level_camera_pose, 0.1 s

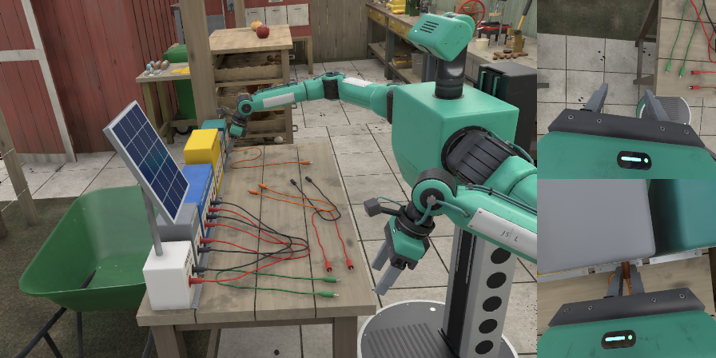R -220 702 1765, -42 91 1, 2 -1 100, 13. L 179 576 716, -42 91 5, 13 0 99, 66. Base. Camera 1610, -3 44 90, 100 8 0
R445676691458591501502499600013 L545644429458591505513500599066 B500500500

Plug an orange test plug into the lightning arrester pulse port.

R445676691459591501502500600030 L545644429458591506513500599066
